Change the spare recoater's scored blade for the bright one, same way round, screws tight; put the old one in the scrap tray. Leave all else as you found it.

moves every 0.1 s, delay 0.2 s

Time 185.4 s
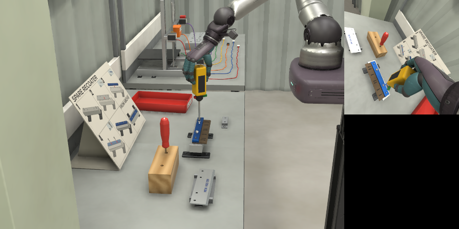C523 R522627624500600500410500456036t518521624i521572625m505572625r487567621l472567609e614543682

R502503501
R502496501
R501490499
R500485495500501499500
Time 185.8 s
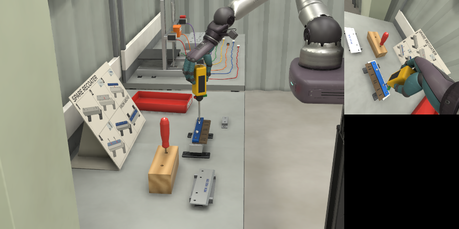C523 R522627624501600500410501456036t518521624i521572626m505572625r487567621l472567609e615543682

R498481484500502500500
R496481472500504500500e485473481
R493482456500506500500e473462469
R489483445500507500500e463455458
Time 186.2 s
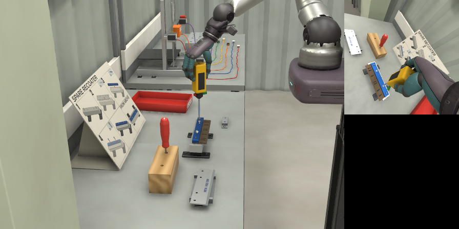C523 R521622621502600500409502458036t517521624i521572626m505572626r487567622l472567609e614539680

R486485436500508500500e456454449
R484487432500509500500e453458444
R482489431499510501500e452466442
R480491431499511501500e451476444
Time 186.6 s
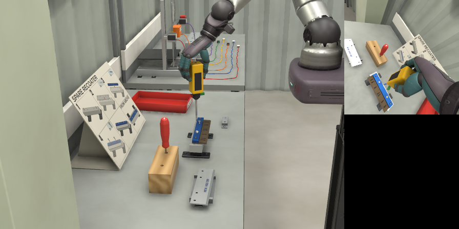C523 R517618602502600500406502465036t517521624i521572626m505572626r487567622l472567609e600525666

R478493431499512501500e449486446
R476495432500512501500e447496448
R473498433500513501500
R471501434500513501500
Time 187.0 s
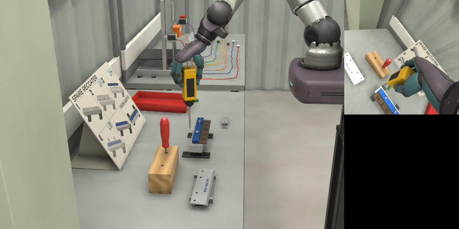C523 R509616581502600500403502477036t517521624i521572626m505572626r487567622l472567609e584519649

R468506436500513500500
R466510439500513500500
R466515447500514501500
R468518456500513501500
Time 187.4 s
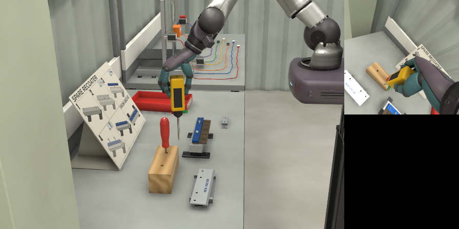C523 R497618558502600500400502493036t517521624i521572626m505572626r487567622l472567609e566524633

R475519469500511501500
R482518481500509501500
R490513491
hold
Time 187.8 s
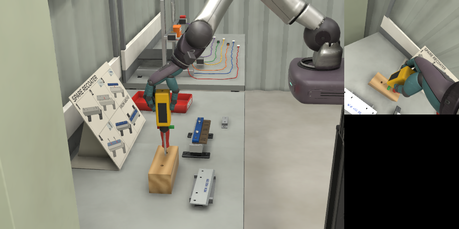C523 R489624548502600499400502505036t517521624i521572626m505572626r487567622l472567609e555532620

hold
R501499501500501500500
hold
hold
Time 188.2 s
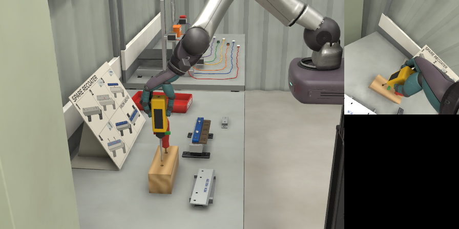C523 R488626547501600500400501507036t517521624i521572626m505572626r487567622l472567609e553533618

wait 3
R501498502
hold
hold
R501503502499500500500t501526493i500484496m500492497
R501509502t501524494i500485497
R501514502t501522495i499486497m500493498
R501516501t501521495i499487497
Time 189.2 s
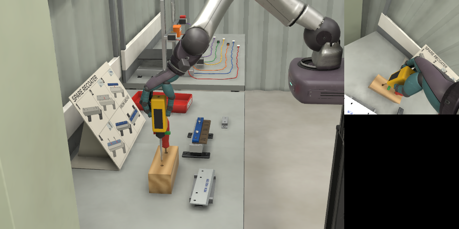C523 R488627547501600499400501508036t517521624i521572626m505572625r487567622l472567609e553534618

R502519500t501520495i499488497m500494498r500498499
R502522501
R502527501t500519496
R502530501i500488498
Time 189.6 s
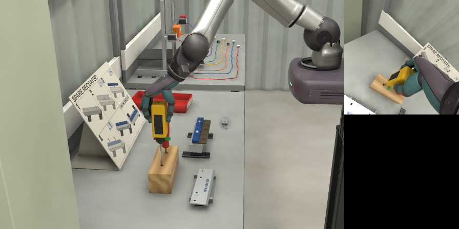C523 R488633547501600499400502508037t518520624i521572626m504572625r487567621l472567609e551537617

R501528501i500489498
R501523501t500519496m500495499r501499500e490517498
R501514501e493512499
hold
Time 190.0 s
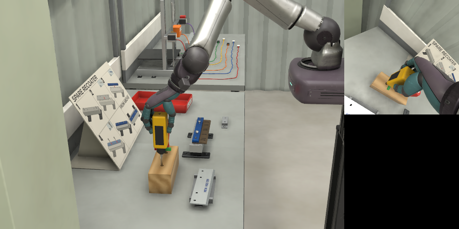C523 R488642547502600499400502508037t518520624i521572626m504572625r487567621l472567609e548542615

hold
hold
hold
R501500501t500509498i500494499m500497499r500499500
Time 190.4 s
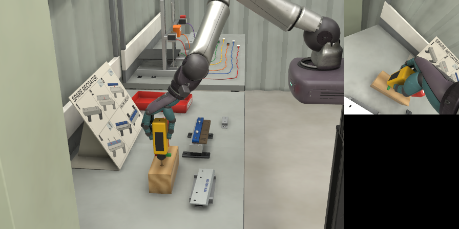C523 R488645547501600499400501508037t518520624i521573626m504572626r487568622l472567609e547543616

Rt500499500i500499500m500499500r500500501
Rt500498500i500502500m500502500r500502500l500502500
Rt500496500i500505500m500505500r500505500l500505500
Rt499491500i500511500m500510500r500515499l500516500
Rt498482499i500519499m500519499r500522500l498524499
Rt498486500i500515500m500515500l500519498
Rr500511500l501510498
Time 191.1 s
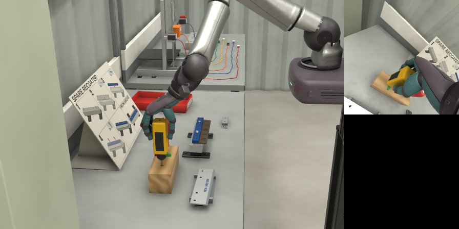C523 R488645548501600499400501508052t517513625i521581626m504579626r487577622l472578610e547543615

Rt499498500i500501500
Rt499500500
hold
hold
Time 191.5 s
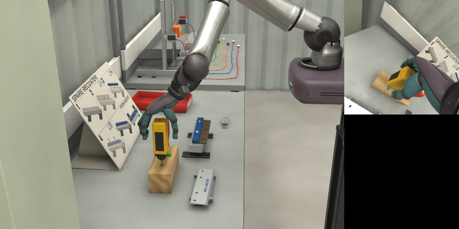C523 R488645548501600499400502508075t515501624i521592626m504592626r487592622l472594608e547543615

R502493501
R502484501
R501471501
R501460501
R501458501
